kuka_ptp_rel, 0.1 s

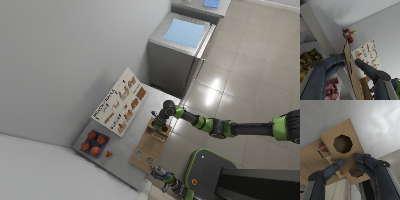R joints -10 32 84 34 -92 129, 652 -56 55, 0 0 -100, -34 -94 0, 23, tips 0 -21 145, 12 20 146, -12 19 146. L joints 6 -14 89 153 -55 -3, 570 215 27, 100 1 0, 0 -47 88, 22, tips 0 20 145, 12 -19 146, -12 -19 147. Torso joints 578. Base. Camera 551 192 1036, 24 -37 -90, -88 -47 -4

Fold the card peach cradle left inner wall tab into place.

R: GRIP(26.5)
R: SET_index({index_x 0.0, index_y 0.8, index_z 1.6})
R: SET_middle({middle_x 0.0, middle_y 1.8, middle_z 1.4})
L: PTP_REL {A1 -0.40, A2 -0.44, A3 2.13, A4 -0.30, A5 1.68, A6 0.57}
L: GRIP(22.0)
